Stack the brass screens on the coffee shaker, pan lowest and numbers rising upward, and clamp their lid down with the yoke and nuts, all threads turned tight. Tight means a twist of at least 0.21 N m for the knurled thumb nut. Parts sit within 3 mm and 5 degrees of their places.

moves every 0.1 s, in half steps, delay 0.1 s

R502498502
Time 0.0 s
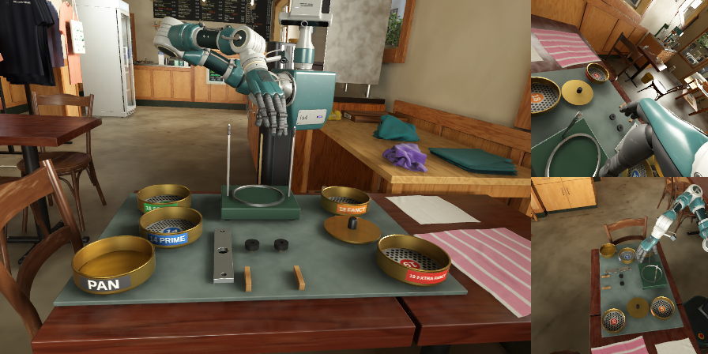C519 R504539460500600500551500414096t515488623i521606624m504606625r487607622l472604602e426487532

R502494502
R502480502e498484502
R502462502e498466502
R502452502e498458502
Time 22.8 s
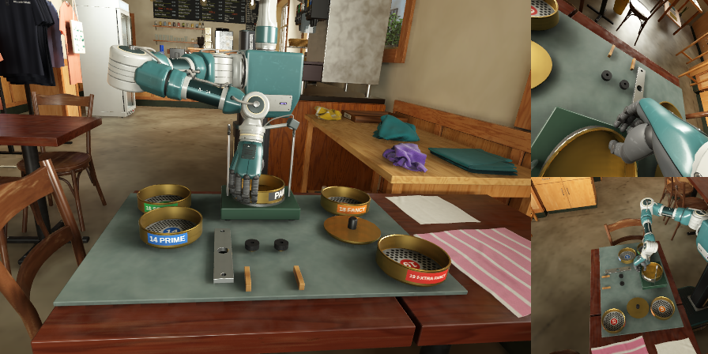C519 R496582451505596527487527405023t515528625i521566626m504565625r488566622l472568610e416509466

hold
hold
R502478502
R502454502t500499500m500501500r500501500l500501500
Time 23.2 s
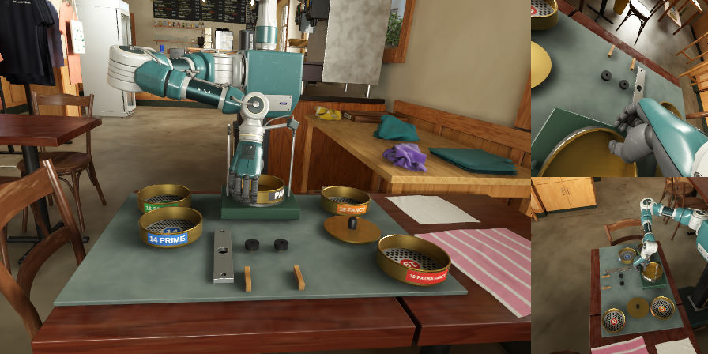C519 R496581451505596527487527405023t515528625i521566626m504565625r488566622l472568610e416508466

R498440498i500501500
R490442492500496500500
R471464469500488500500e463480525
R451488447500482500500e451490535
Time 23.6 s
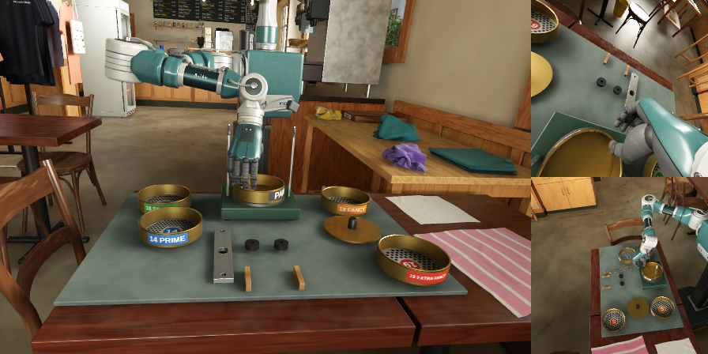C519 R495570449505596527489527404024t515527625i521567626m504566625r488567622l472569610e414505468

R438504432500476500500
R432510426500474502500
R430512424500472502500
R430512424498472500500
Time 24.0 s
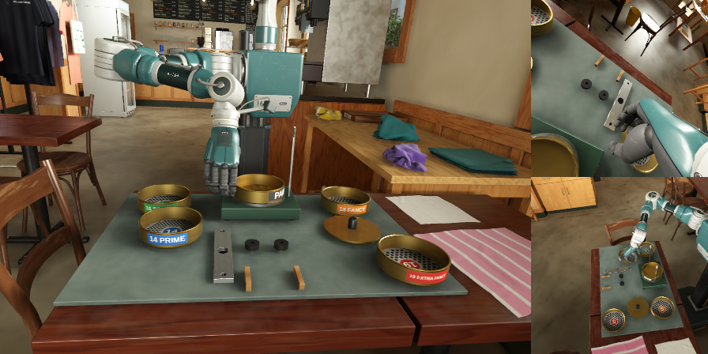C519 R478572431498596528509528404025t515527625i521567626m504566625r488567622l472569610e402505477

R430510426498474500500
R430512426498474502500e484502516
R434518430498474502500
R442524438498476500500
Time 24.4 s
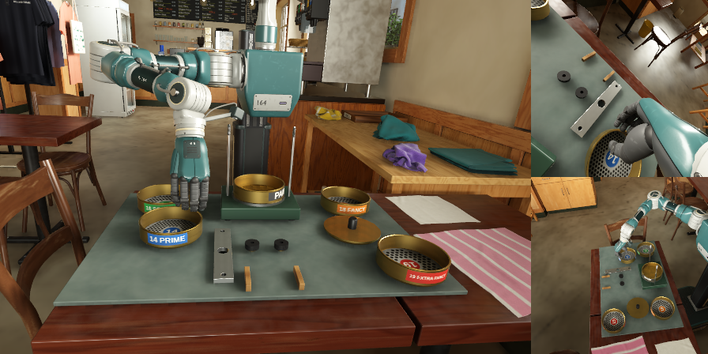C519 R465574417493596526525527407025t515527625i521567626m504566625r488567622l472569610e399506480

R457526455498482500500
R473522471498488502500
R488514488
hold
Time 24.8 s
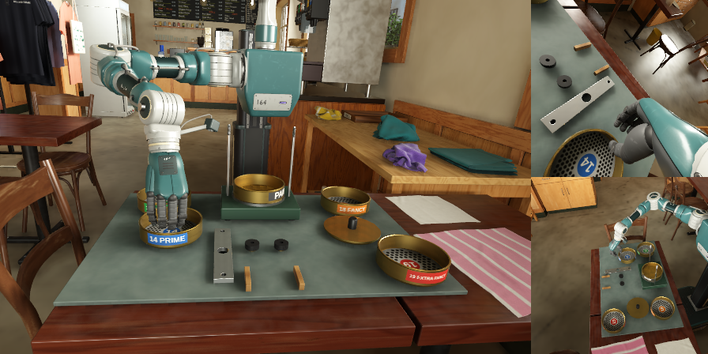C519 R456580408490596525536527411025t515527625i521567626m504566625r488567622l472569610e399509479

hold
hold
R504514506500500498500
R506532510500502498500
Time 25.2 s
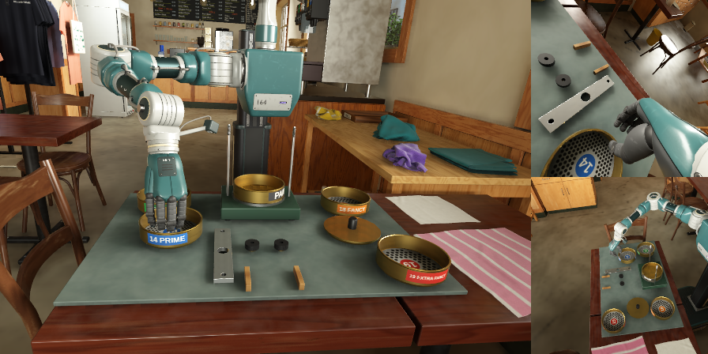C519 R456580408490596525536527410025t515527625i521567626m504566625r488567622l472569610e399509479

R504540510
R502538508t500504500i500496500m500497500r500497500l500496500
R502534506t500506500i500494500m500495500r500494500l500494500
R502528504i500494500m500495500
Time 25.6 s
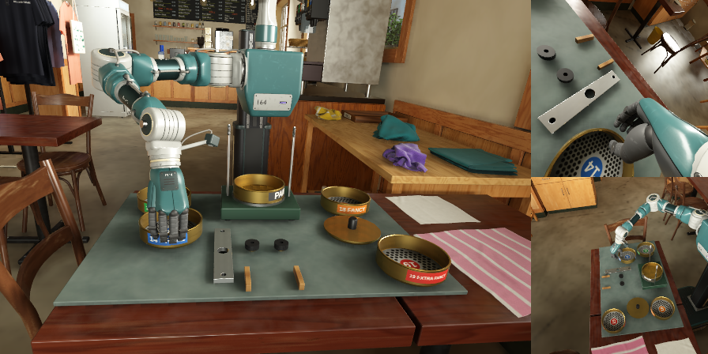C519 R456590409491596525535527410019t515530625i521564626m504564626r488564622l472566610e400512478

R502516502t500505500i500494500m500495500r500494500l501493500
Rt500505500i500494500m500495500r500494500l500494500
Rt500505500i500494500m500495500r500494500l500494500
Rt500505500i500494500m500494500r500494500l500494499
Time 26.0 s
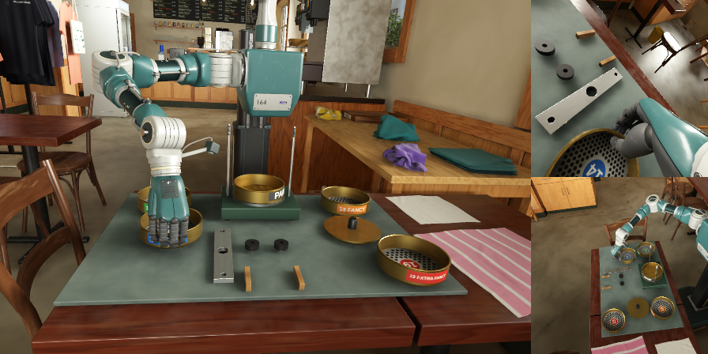C519 R456592409491596525535527410008t515535625i521557626m504559626r488558622l472559610e400513478

R500498502t500505500i500494500m500494500r500494500l500495499
Rt500505500i500498499m500494500
Rt500507498i499494498m500498499r500495499l500495500
Rt502523490i498486494m500495496r500496499
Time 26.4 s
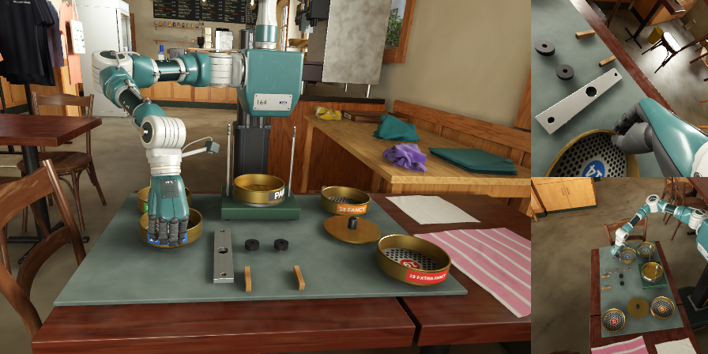C519 R456592409491596525535527410000t515538625i521553626m504553626r488551622l472553609e400513478

Rt505537479i498481490m500491494
Rt506540475i498479488m500491494
Rt507541476i498477488m501490495r501496498l501499500
R502496502i497475488r501495497
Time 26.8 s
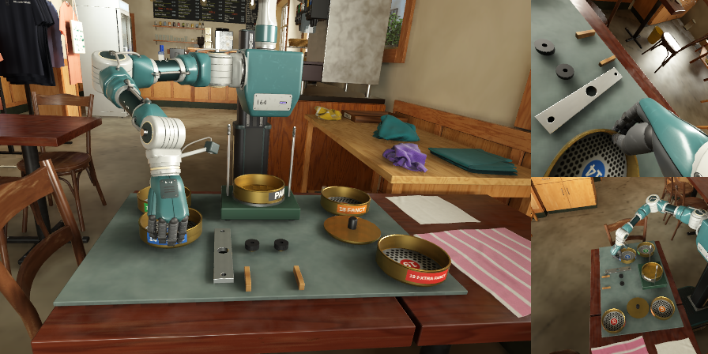C519 R456592409491596525535526410000t515541624i522553626m503553624r488548621l472550609e400513478

R502482502t506539477e500488498
R502466502m500489495r500497498
R502450502
R502442504
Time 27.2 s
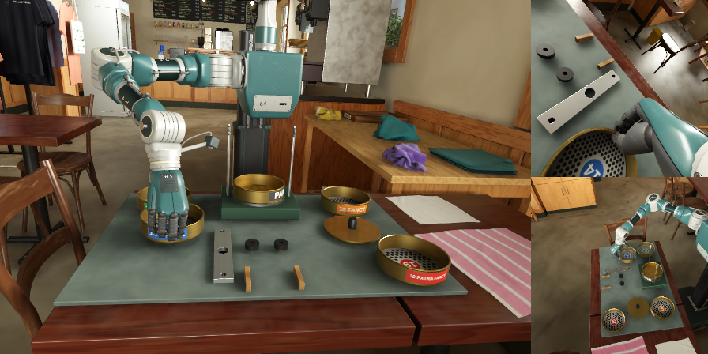C519 R456588409491597524535526410000t516541624i522553626m504552625r488547620l473549609e400511479

R502448502
R502460500i497474486r501499500
R502478502
hold
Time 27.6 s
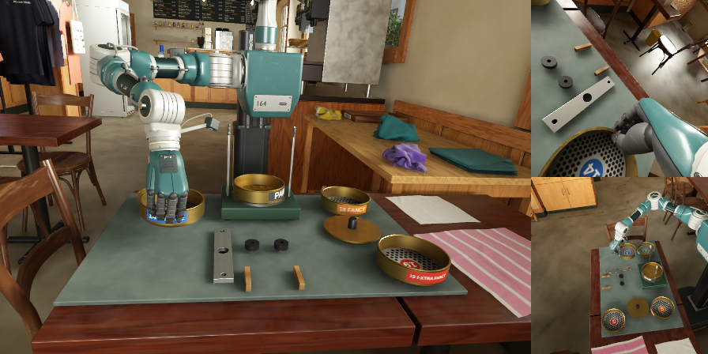C519 R456579409491597524535526410000t515541624i521553626m502552625r488547620l473549609e398508480

hold
hold
R510476510502498500500
R518452516502496500500
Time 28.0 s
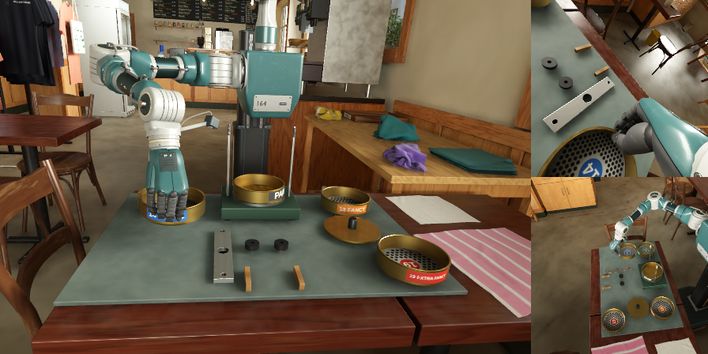C519 R457577410491596525536527410000t515541624i521553626m502552625r488546620l473549609e398508480

R527426523500494500500
R533410529502492500500e500472502
R537400531502490500500e502470500
R537400531502490500500e506472496
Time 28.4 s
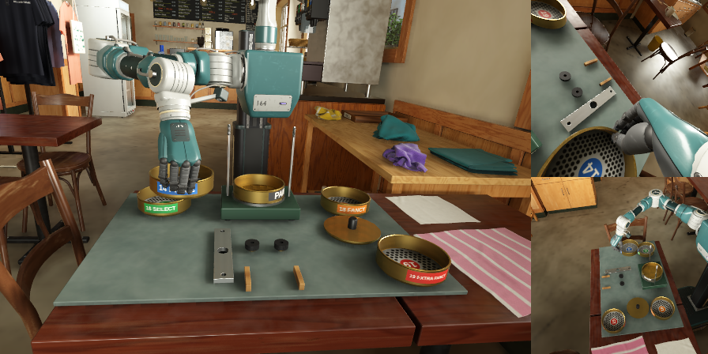C519 R462562414490597524540526412000t515541624i521553626m502551625r488546620l473549609e397504481

R537400531502490500500e508470496
R537398531502490500500e512464494
R537398531502490502500
R539400533502490502500
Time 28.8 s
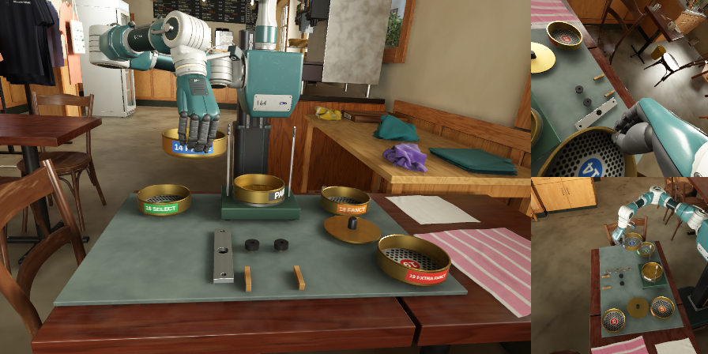C519 R470540420488597523546526415000t515541624i521553626m502551625r488546620l473549609e399497481

R549412541502488500500
R559426550502486500500
R572452560502482500500t504539477i498473486r499500500
R582478568502480500500e528476483
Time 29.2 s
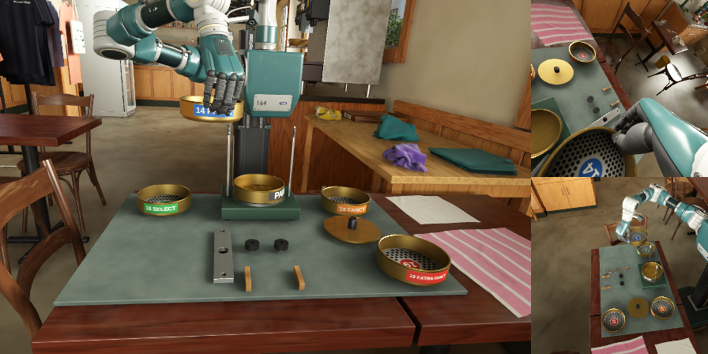C519 R481523429486597522554526420000t515541624i521553626m502551625r488546620l473549609e403490478

R586494572502478500500e531478481
R584498572502478500500e535480479
R584500572502478498500
R584502570502480498500
